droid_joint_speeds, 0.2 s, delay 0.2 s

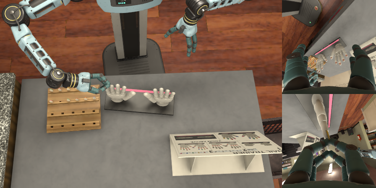R joints 83 75 -97 105 -34 53 23, 451 -175 190, 6 86 -50, -95 21 24, 0, tips 18 -4 130, 19 8 131, -19 5 130, -19 -5 130. L joints 85 70 -61 138 103 -92 -74, 343 174 276, 15 -21 -97, 81 58 0, 112, tips 18 66 131, 19 -66 131, -19 -66 131, -19 66 131. Torso joints 719. Base. Camera 994 -103 1445, -35 6 -93, 16 99 0

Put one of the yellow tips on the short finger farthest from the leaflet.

[0.09, 0.09, 0.04, 0.08, -0.02, 0.07, 0.11, 0.95, -0.003, -0.022, 0.002, 0.000, 0.014, 0.001, 0.000, 0.014, 0.001, 0.000, -0.012, 0.001, 0.00, 0.01, 0.01, 0.02, 0.01, 0.00, 0.01, 0.00, 0.000, 0.000, 0.000, 0.000, 0.000, 0.000, 0.000, 0.000, 0.000, 0.000, 0.000, 0.000, 0.001, 0.000, 0.000, 0.00]
